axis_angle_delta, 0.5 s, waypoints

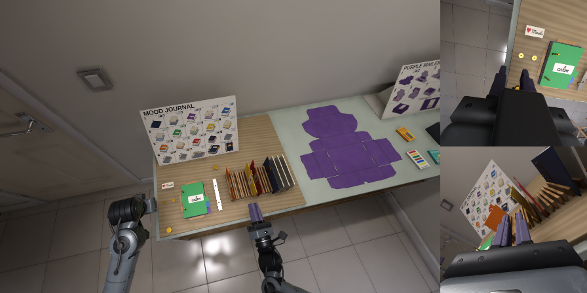R 362 -142 888, 98 21 -1, 17 -79 -58, 13. L 354 279 946, 25 5 -97, 21 -98 0, 30. Base. Head 0 62. Camera 224 0 1689, 47 0 -88, 0 -100 0

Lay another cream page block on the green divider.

right position: 4.2 -13.3 1.8; rotation: -0.97 -0.22 0.00 34.1
left position: 0.0 0.0 0.0
base: 0.0 0.0 0.0
